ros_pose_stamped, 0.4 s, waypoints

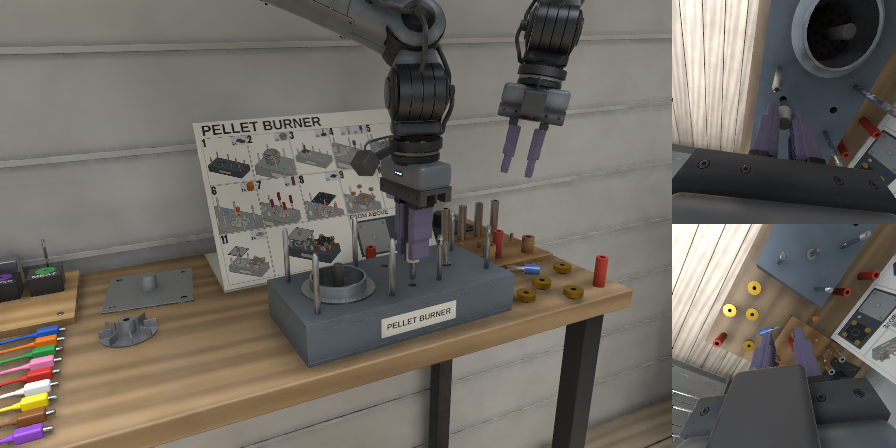R 257 -264 196, 0 22 -98, 71 68 16, 25. L 209 -45 117, 1 0 -100, 100 7 1, 17. Base. Camera -367 312 373, 88 -37 -31, -40 -92 -3
right_pose: {position: {x: 0.2568, y: -0.2641, z: 0.1964}, orientation: {x: -0.384, y: -0.917, z: -0.102, w: 0.041}}
right_gripper: {position: 0.0248}
left_pose: {position: {x: 0.2089, y: -0.0453, z: 0.1171}, orientation: {x: 0.682, y: 0.732, z: 0.003, w: 0.004}}
left_gripper: {position: 0.0167}
base: {forward: 0.0000, left: 0.0000, turn_left: 0.000}

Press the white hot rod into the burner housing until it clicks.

right_pose: {position: {x: 0.2587, y: -0.3183, z: 0.1889}, orientation: {x: -0.647, y: -0.762, z: -0.027, w: 0.020}}
left_pose: {position: {x: 0.2090, y: -0.0456, z: 0.1174}, orientation: {x: 0.682, y: 0.732, z: 0.003, w: 0.004}}
left_gripper: {position: 0.0094}
base: {forward: -0.0001, left: 0.0001, turn_left: 0.000}
